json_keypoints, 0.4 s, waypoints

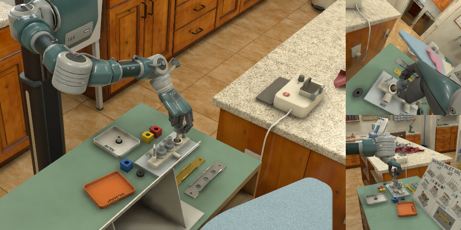R 542 32 957, 0 1 -100, 100 -1 0, 26, tips 15 26 124, 24 67 125, 6 69 125, -10 40 61, -21 39 55. Base. Camera 1312 -1154 2045, -45 67 -59, 81 59 5
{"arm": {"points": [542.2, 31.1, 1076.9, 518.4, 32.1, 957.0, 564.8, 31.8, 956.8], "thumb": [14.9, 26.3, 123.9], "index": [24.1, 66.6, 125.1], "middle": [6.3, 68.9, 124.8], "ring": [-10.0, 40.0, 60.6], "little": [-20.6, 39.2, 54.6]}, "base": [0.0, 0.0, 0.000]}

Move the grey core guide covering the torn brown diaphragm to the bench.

{"arm": {"points": [600.1, 63.5, 1120.1, 583.6, 63.5, 1000.2, 615.1, 63.3, 1000.0], "thumb": [15.9, 38.3, 120.6], "index": [23.1, 59.8, 123.5], "middle": [6.2, 63.3, 123.0], "ring": [-9.9, 41.7, 56.8], "little": [-21.1, 40.3, 51.4]}}
